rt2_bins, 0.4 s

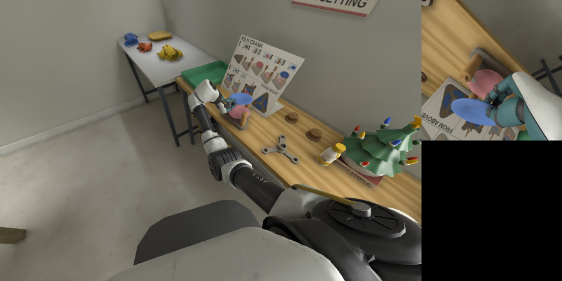R 622 -311 148, 42 -89 -16, -7 14 -99, 0, tips 12 41 124, 24 53 125, 5 55 125, -10 43 55, -22 42 51. Base. Camera 65 -23 615, 59 -17 -79, -27 -96 0

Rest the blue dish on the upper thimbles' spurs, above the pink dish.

0 127 127 123 132 120 128 255 128 128 128 127 126 127 128 125 126 128 128 128 128 128 128 128 128 128
